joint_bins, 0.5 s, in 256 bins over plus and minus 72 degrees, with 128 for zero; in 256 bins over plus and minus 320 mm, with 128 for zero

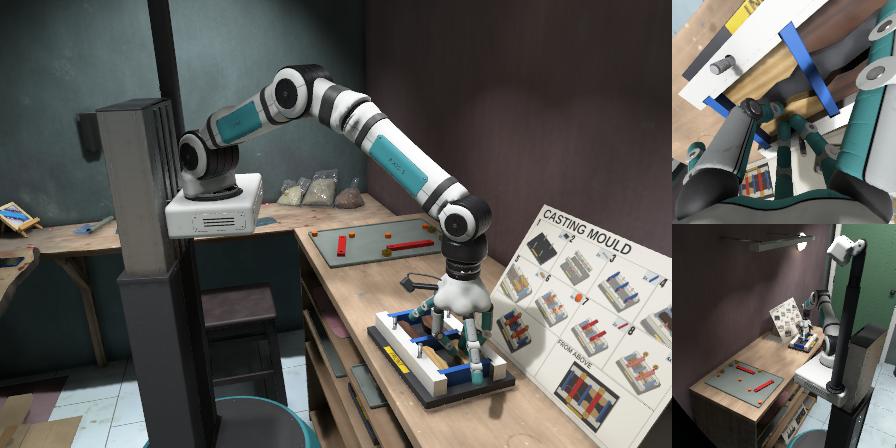R joints 42 58 67 0 54 -57, 562 -454 58, 1 0 -100, 97 26 0, 13, tips 0 -14 147, 113 -37 129, 8 12 147, -9 12 147, -113 -37 129. Torso joints 713. Base. Camera 295 -1234 584, 6 94 -33, 100 -7 -3

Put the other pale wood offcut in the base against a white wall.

131 123 136 128 125 153 21 128 128 128 128 128 128 128 126 127 129 126 127 128 128 128 128 128 128 128
